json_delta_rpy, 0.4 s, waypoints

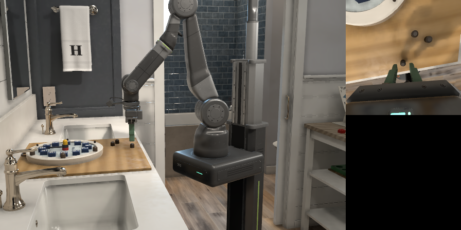R 318 -202 958, 0 0 -100, -52 -86 0, 33. Base. Camera 1070 1091 1315, -59 -79 -17, -80 60 0

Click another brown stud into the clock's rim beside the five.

{"arm": {"position": {"x": 0.4, "y": 1.6, "z": -19.7}, "rotation": {"roll": 0.0, "pitch": 0.1, "yaw": 0.0}}, "base": {"forward": -0.1, "left": 0.0, "turn_left": 0.0}}
